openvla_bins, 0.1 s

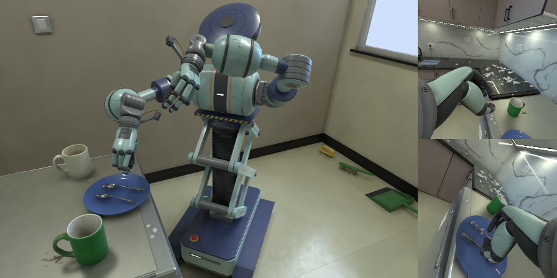R -251 102 888, -9 93 35, -3 35 -94, 7, tips 18 31 106, 18 63 108, 6 43 74, -10 41 66. L -109 -91 757, -55 84 -2, -42 -25 87, 25, tips 15 -27 125, 24 -66 125, 6 -67 125, -10 -40 66. Camera 586, 0 -88 -48

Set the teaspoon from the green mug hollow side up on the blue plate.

127 114 130 128 128 128 20 128 128 128 128 128 128 128 128 128 128 128 128 128 128 128 128 128 128 66 128 128 128 128 128 128 128 128 128 128 128 128
